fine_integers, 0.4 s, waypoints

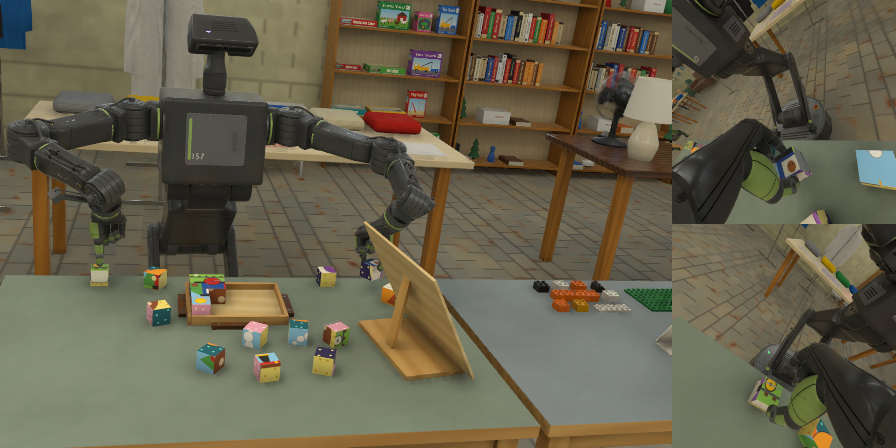R 384 -300 71, 0 0 -100, -100 7 0, 34, tips 15 13 125, 15 81 126, 7 43 74, -10 40 66, -21 39 60. L 463 350 72, 0 0 -100, 87 50 0, 22, tips 15 -20 124, 15 -71 125, 7 -44 70, -10 -40 62, -22 -39 56. Base. Camera 2012 -311 742, -89 32 -33, 30 95 11
38368,-30005,7097,-21478,22927,-27,3370,1494,1330,12456,1520,8070,12577,667,4330,7388,-974,4005,6582,-2099,3937,5969,46311,35006,7202,-15705,-27194,53,2234,1492,-2009,12406,1474,-7132,12536,668,-4354,6964,-955,-4038,6154,-2160,-3938,5589,0,0,0

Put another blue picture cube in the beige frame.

38425,-30039,7071,-21475,22923,-21,3497,1514,1253,12453,1524,8056,12576,668,4331,7399,-979,4005,6580,-2167,3914,5963,47891,29794,10456,-11028,-29360,68,815,1505,-2534,12323,1566,-6657,12491,668,-4355,6793,-1004,-4086,6108,-2102,-3933,5645,-43,10,1
